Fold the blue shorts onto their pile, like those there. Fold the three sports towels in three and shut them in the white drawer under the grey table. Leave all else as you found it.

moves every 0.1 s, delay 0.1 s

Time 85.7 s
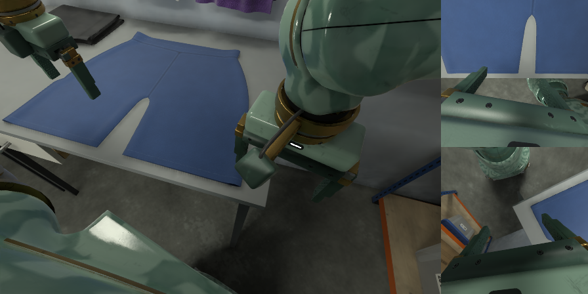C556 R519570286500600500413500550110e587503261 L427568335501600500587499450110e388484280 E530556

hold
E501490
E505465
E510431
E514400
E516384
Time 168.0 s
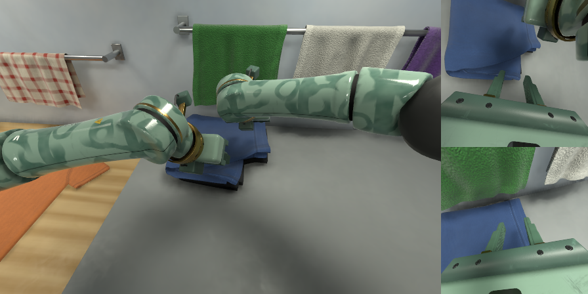C537 R522577383528564572596483477040e559524296 L498576340539573556591480464040e406551301 E505538

R520492499507485505500 L482491528511506497500
R520491499507485505500 L483491528510506497500
R522491499507484505500 L483491529510506497500
R521491499507484505500 L482490529510506497500
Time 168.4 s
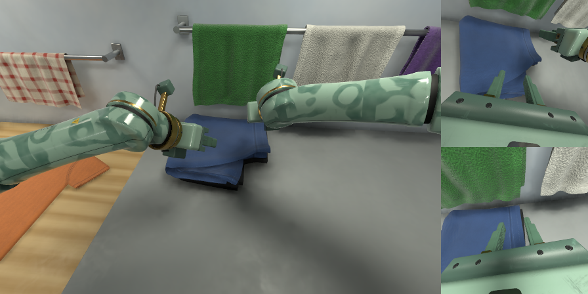C538 R531572383505557582600492500040e580522293 L490572354548561563586482451040e398554296 E505538

R521492499507485504500 L483491528510507498500
R520491499507485504500 L483491527511507498500
R520491498507484505500 L482491528511506497500
R521491498507484505500 L483491528510506497500
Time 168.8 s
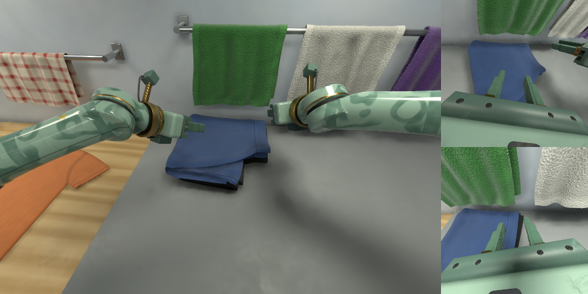C538 R539569382486549586598496518040e597524286 L484569365555551565581487442040e392556292 E505538

R521491498507485504500 L483491528510507497500
R521491497507485504500 L483491527510507497500
R521491497508484505500 L482491527511506497500
R521490497508484505500 L483491527511506498500
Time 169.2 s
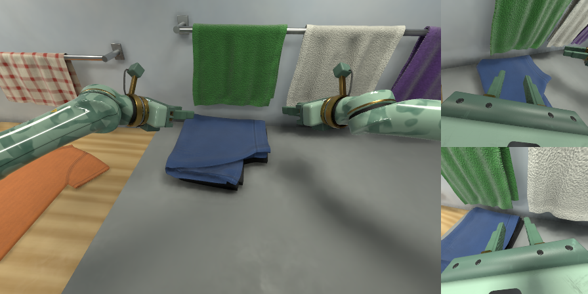C538 R549565381462537585591499542040e609527278 L476565378565538566573492433040e390556290 E505538

R521491497507484505500 L483491528511506498500
R517491497506487504500 L485491524509505498500
R510494497503493503500 L491495513506503499500
hold
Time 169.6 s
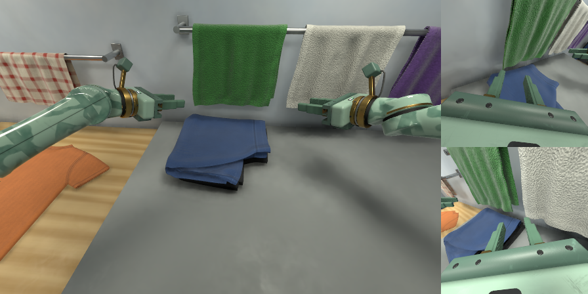C538 R557562380444526578581499559040e614526273 L470562389571526565568499427040e392558291 E505538

hold
hold
hold
R490503509 L503503508
R481506519 L506507516
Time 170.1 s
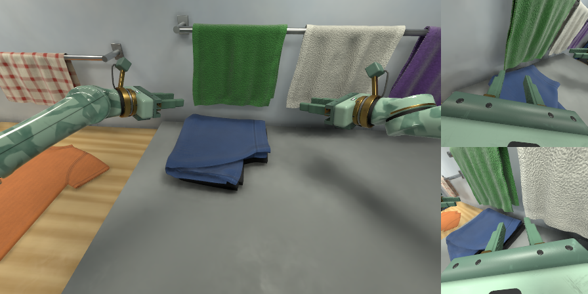C538 R557562380443526578581500559040e614526273 L470562389571526566568500426040e392558292 E505538

R476508525 L507511521499500500500
R477507524501500500500 L507510522
R477506522 L507508520
R479507522 L507508519
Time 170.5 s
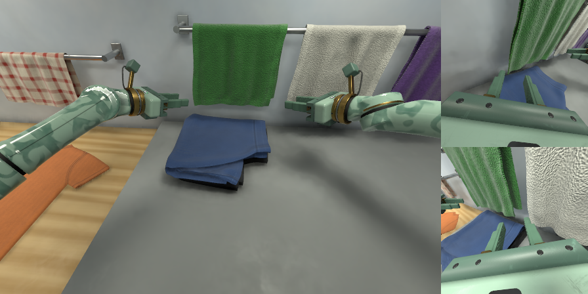C538 R548565389443526578580500559040e605529281 L472566397571526565568500426040e401561296 E505538

R484504518 L506506515
R489502512 L505503510
R493500508 L505501507
R494500507 L505500507
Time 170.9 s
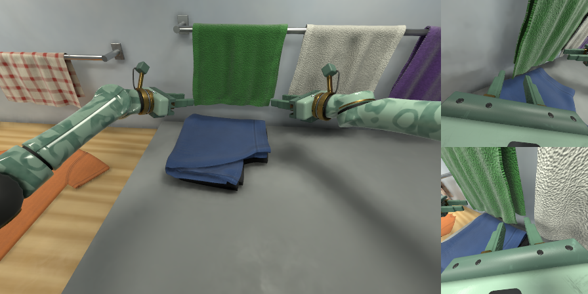C538 R541567397443526578580500559040e595532288 L475569403571526565568500426040e409562300 E505538

R494501508 L504501508
R494502508 L504501507
R493501508 L504502507
R493500508 L505501506
